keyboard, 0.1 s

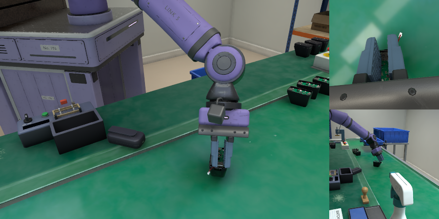R 94 356 388, -10 86 -50, -99 -2 15, 13. Camera 413, -3 51 86, 100 5 0

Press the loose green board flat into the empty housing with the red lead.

> x6
